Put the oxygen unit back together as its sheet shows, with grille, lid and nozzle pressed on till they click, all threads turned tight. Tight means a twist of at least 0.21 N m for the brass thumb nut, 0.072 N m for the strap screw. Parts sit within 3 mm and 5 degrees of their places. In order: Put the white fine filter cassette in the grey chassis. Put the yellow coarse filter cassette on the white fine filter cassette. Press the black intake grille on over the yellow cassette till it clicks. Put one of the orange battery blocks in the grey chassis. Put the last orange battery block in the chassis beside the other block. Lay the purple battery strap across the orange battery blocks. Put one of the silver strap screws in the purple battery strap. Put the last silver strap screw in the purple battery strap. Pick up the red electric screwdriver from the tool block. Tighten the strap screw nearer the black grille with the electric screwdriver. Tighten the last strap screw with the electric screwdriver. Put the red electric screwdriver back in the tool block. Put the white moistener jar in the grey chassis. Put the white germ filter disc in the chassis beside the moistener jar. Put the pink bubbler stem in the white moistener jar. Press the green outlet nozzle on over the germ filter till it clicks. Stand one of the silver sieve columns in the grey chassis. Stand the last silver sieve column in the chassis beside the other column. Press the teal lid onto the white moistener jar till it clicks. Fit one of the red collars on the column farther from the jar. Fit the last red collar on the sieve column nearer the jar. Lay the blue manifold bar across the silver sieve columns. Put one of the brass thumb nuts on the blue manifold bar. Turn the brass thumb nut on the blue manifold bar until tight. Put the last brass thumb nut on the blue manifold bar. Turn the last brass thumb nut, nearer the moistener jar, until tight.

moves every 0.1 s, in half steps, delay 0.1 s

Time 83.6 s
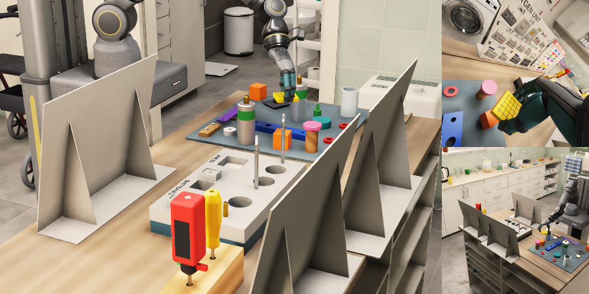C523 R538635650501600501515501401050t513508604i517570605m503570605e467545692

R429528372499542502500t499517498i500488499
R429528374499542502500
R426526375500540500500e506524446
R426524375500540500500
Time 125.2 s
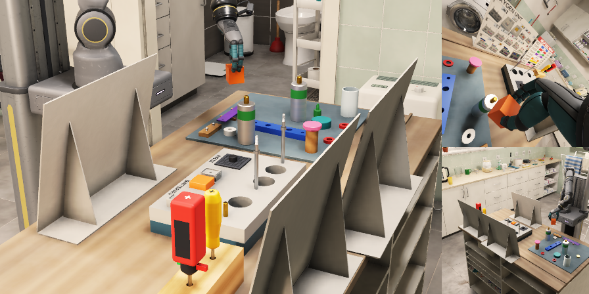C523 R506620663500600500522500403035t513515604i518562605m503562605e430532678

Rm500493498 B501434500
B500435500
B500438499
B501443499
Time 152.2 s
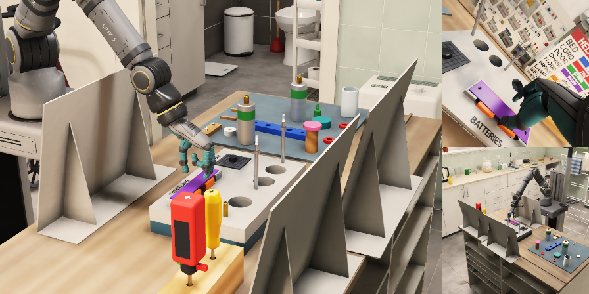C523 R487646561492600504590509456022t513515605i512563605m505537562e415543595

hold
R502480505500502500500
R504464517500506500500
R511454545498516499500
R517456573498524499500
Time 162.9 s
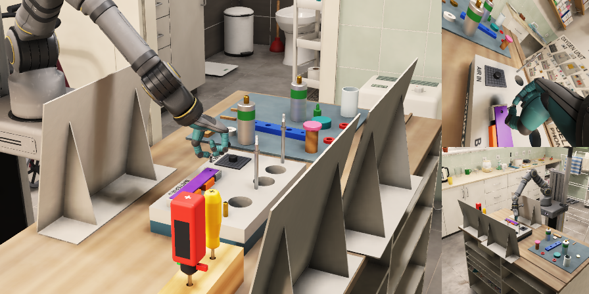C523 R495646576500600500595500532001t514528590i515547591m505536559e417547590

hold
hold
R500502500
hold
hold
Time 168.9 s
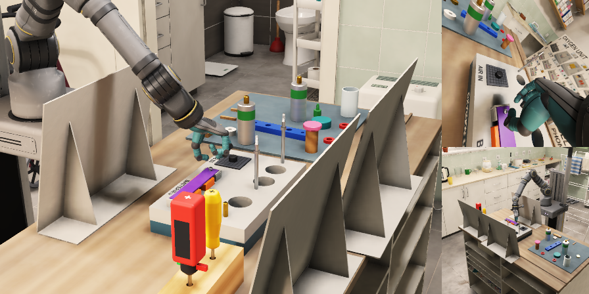C523 R495646578500600500595500532007t514526590i515554592m505536562e418548589

R512412597502512501500
R512422614502514501500
R512434625500516500500
R509446632500518500500
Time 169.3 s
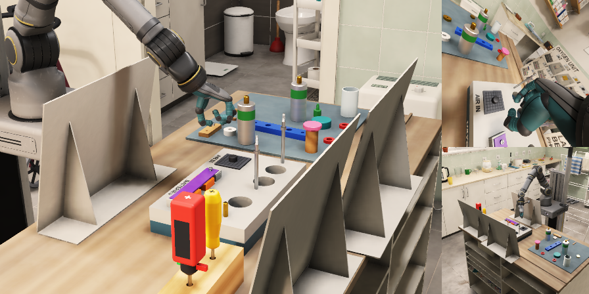C523 R497632593500600500597500526007t514526590i515554592m505536562e414539602

R510458637500518500500
R507468638500518500500
R506478640500520500500
R504488641503520499500
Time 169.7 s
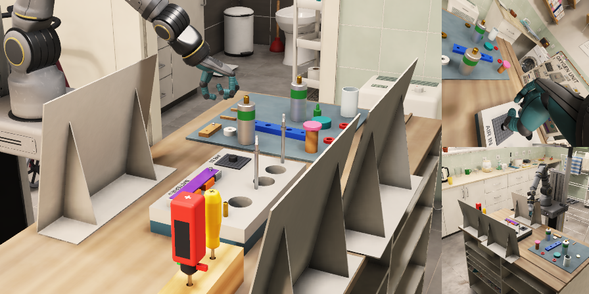C523 R498625615499600500599501516007t514526590i515554592m505536562e410534615

R503498643503520499500
R499510643503520499500
R497520642501520498500
R493532641501520498500
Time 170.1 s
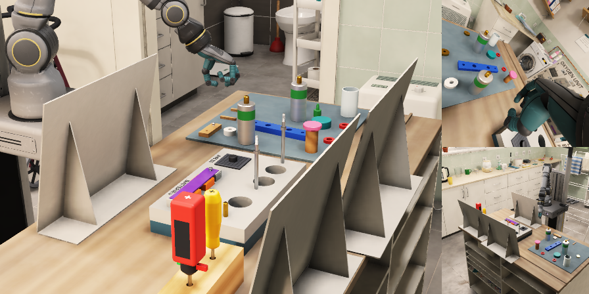C523 R499625638499600500600501504007t514526590i515554592m505536562e409533625

R490544638501520498500
R486558630501520498500
R483570622501520498500
R480582612501518498500
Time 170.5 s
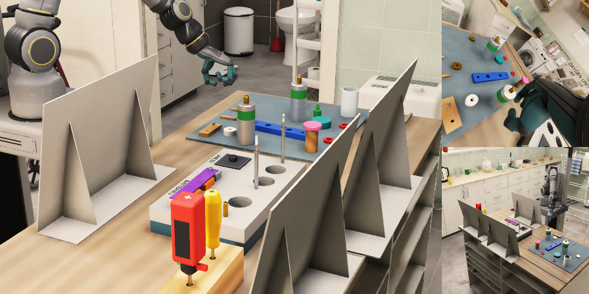C523 R497633660499600500600501493007t514526590i515554592m505536562e412536639

R478594601501518498500
R478598584501514498500
R480596563501512498500
R484582541
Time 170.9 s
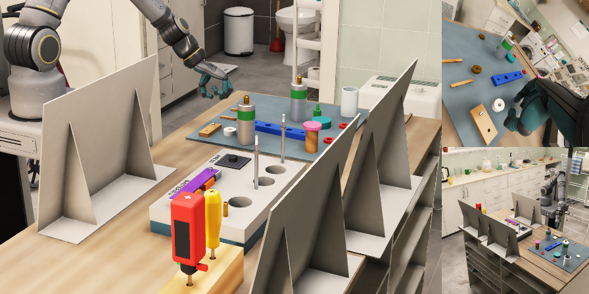C523 R494648677500600500599500484007t514526590i515554592m505536562e414545658

R490564522
R495544509
R499528502
R500516500
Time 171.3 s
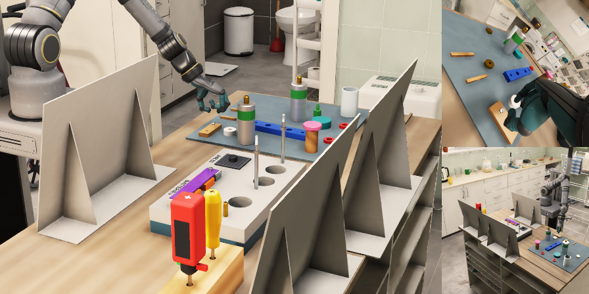C523 R492659681500600500598500482007t514526590i515554592m505536562e414553668

hold
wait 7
R501498496
hold
hold
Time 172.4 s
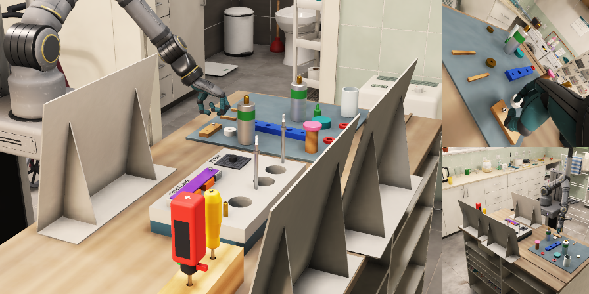C523 R492660681500600500598500482007t514526590i515554592m505536562e414555670

hold
R501508498
R501518498
R501528498
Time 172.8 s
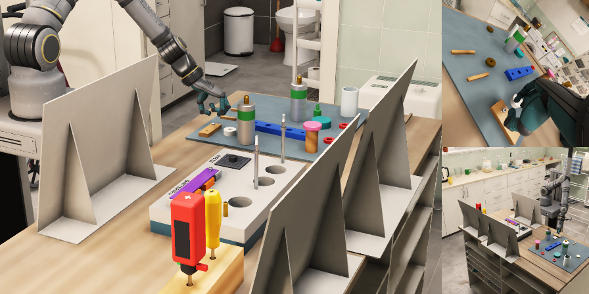C523 R492661681500600501598500482007t514526590i515554592m505536562e415555670

R501530498
R499530497
R499528497
R501520498
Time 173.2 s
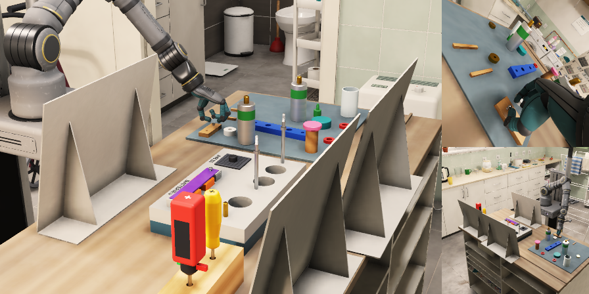C523 R492666681500600500598500482007t514526590i515554592m505536562e415559673

R501510498
hold
hold
hold
Rt500504500i500495500
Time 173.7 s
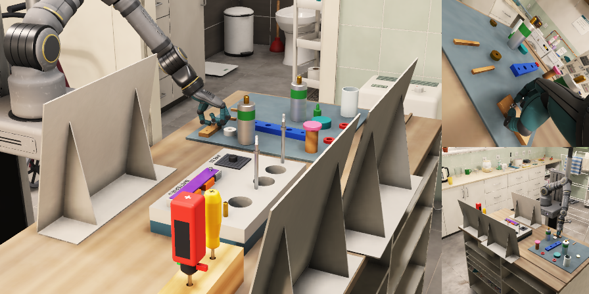C523 R492668680500600500598500482007t514526590i515554592m505536562e415562675

hold
Ri501495500
Rt501502500i501495500
Rt501502500i501495500
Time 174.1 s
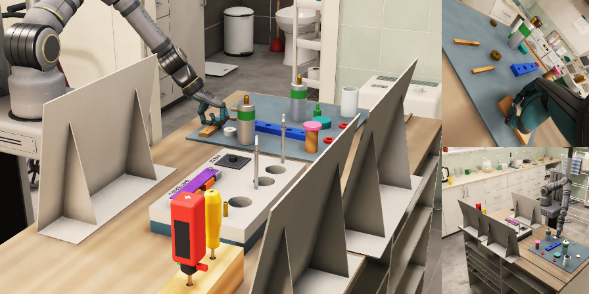C523 R492668681500600500598500482001t514529590i515549592m505536562e415562675

Rt500498500i500499499
Rt500499500m500500499
Rt500500499i500500499m500500498
Rt500503499i500498500
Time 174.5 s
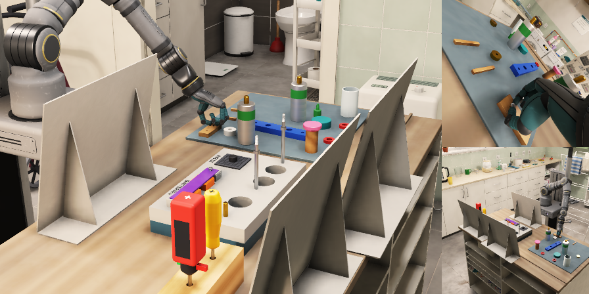C523 R492668681500600500598500482002t514528590i516547591m505536562e415561675

Rt500502500m500500498
hold
Ri500498499
hold
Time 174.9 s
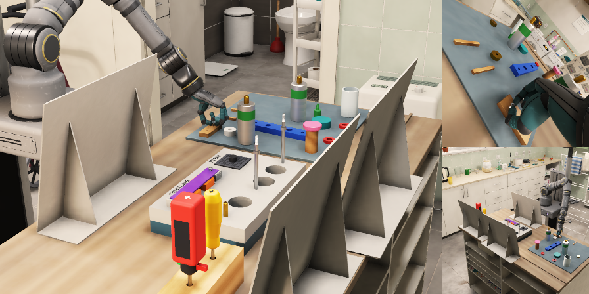C523 R492668680500600500598500482000t514529591i515547592m505536559e415561675

hold
R501474498
R501448498
R501412492
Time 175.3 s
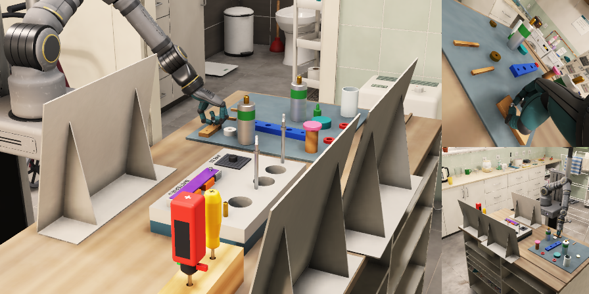C523 R492666681500600501598500482000t514529591i516546592m505536559e415561674

R502388484499496502500
R505374470499492502500
R508370458499488502500
R511374442500484500500
